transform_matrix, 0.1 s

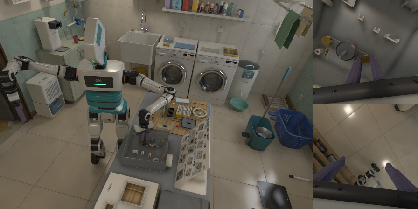R 450 -409 269, 0 0 -100, -82 -58 0, 128. L 428 345 34, 0 0 -100, 47 -88 0, 25. Base. Camera 1364 372 1105, -79 4 -61, 0 100 7
right matrix: 0.579 -0.816 0.001 0.450 -0.816 -0.579 -0.004 -0.409 0.004 0.001 -1.000 0.269; gripper: 0.128
left matrix: 0.881 0.474 -0.001 0.428 0.474 -0.881 -0.002 0.345 -0.002 0.002 -1.000 0.034; gripper: 0.025
base: 0.000 0.000 0.000

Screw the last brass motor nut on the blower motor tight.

left matrix: 0.990 0.143 -0.001 0.428 0.143 -0.990 -0.002 0.345 -0.002 0.002 -1.000 0.034; gripper: 0.000
